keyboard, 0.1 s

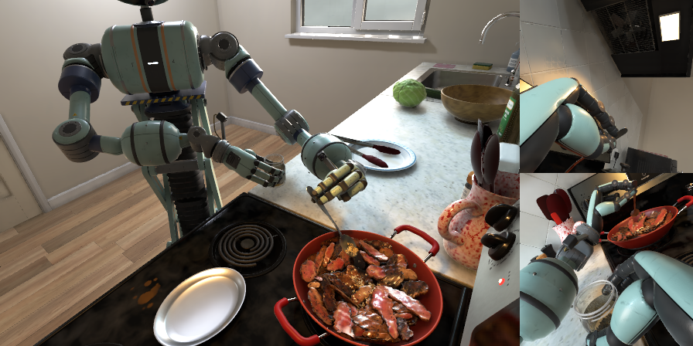R 15 419 707, 80 51 32, 38 -1 -93, 53, tips 16 11 124, 21 79 125, 4 79 125, -12 77 121. L 90 327 445, -74 8 -67, -40 76 52, 0, tips 15 -41 124, 24 -52 125, 5 -52 125, -10 -43 56. Camera 518, -3 52 85, 100 6 0

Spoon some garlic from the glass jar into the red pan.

R> d5 f9 w9 x15 L> d5 r3 s4 i3 j3
